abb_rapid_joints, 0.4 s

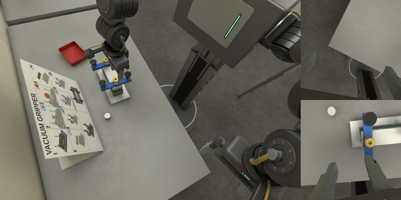R joints 114 16 -115 107 -66 17 8, 497 -125 281, 0 0 -100, -15 -99 0, 44. L joints 138 33 -133 94 -74 37 141, 533 342 434, 0 0 -100, 0 -100 0, 110. Torso joints 839. Base. Camera 714 206 840, -38 -25 -89, -73 67 12
T_ROB_R: MoveAbsJ [114.0,16.1,-114.8,107.0,-66.2,17.0,8.1], vmax, fine, tool0;
T_ROB_R: g_MoveTo 44.3;
T_ROB_L: MoveAbsJ [137.9,33.1,-133.4,94.2,-74.5,37.5,141.1], vmax, fine, tool0;
T_ROB_L: g_MoveTo 110.0;
Set_torso [838.8];
Set_base [0.0,0.0,0.0];

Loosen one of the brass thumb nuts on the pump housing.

T_ROB_R: MoveAbsJ [109.8,18.9,-114.8,109.2,-67.0,12.1,61.3], vmax, fine, tool0;
T_ROB_L: MoveAbsJ [137.9,32.9,-133.4,94.1,-74.5,37.5,141.1], vmax, fine, tool0;
Set_base [0.2,0.0,0.0];
